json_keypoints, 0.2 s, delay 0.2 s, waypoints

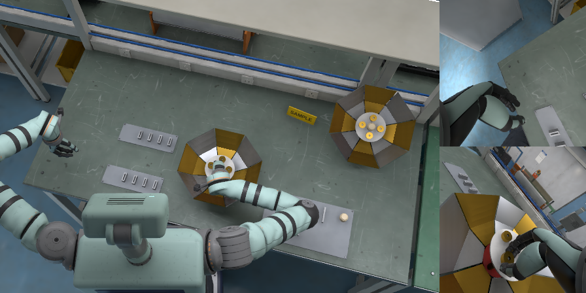R 375 -191 111, 0 1 -100, 100 -6 0, 18, tips 13 23 104, 20 54 105, 6 54 104. L 428 321 217, -1 -59 -80, 15 -80 59, 16, tips 13 -25 105, 20 -54 105, 6 -54 106. Base. Camera -234 -222 1718, 41 1 -91, 0 -100 -1
{"right": {"points": [375.6, -192.9, 230.5, 356.1, -190.3, 110.6, 394.2, -192.5, 110.4], "thumb": [13.3, 22.9, 104.2], "index": [20.1, 53.7, 105.2], "middle": [5.7, 53.7, 104.5]}, "left": {"points": [429.8, 392.1, 313.4, 431.2, 306.2, 227.6, 425.7, 335.2, 206.3], "thumb": [12.6, -24.9, 104.7], "index": [20.3, -53.9, 105.4], "middle": [5.6, -54.1, 105.7]}, "base": [0.0, 0.0, 0.000]}

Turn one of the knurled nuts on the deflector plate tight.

{"right": {"points": [374.4, -190.6, 230.5, 365.7, -184.0, 110.4, 384.6, -198.8, 110.6], "thumb": [14.8, 32.2, 102.0], "index": [19.0, 48.8, 104.2], "middle": [5.5, 48.9, 102.8]}, "left": {"points": [429.5, 393.0, 312.3, 431.3, 306.7, 227.0, 426.0, 335.2, 205.7], "thumb": [11.7, -25.4, 104.8], "index": [20.2, -53.1, 105.4], "middle": [5.5, -53.7, 105.7]}}
